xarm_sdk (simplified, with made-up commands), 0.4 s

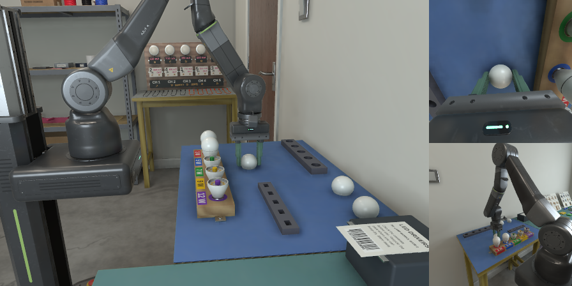R 509 -17 820, -1 0 -100, -100 1 1, 51. Base. Camera 316 -899 1148, 10 95 -29, 99 -11 -2
arm.set_servo_cartesian([509.1, -16.6, 819.7, 179.7, -0.1, -90.7])
arm.set_gripper_position(391)
base.move(0.0, 0.0, 0.0)

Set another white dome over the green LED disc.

arm.set_servo_cartesian([497.9, -24.5, 854.6, 180.1, -0.2, -90.7])
arm.set_gripper_position(383)
base.move(0.0, 0.1, 0.0)
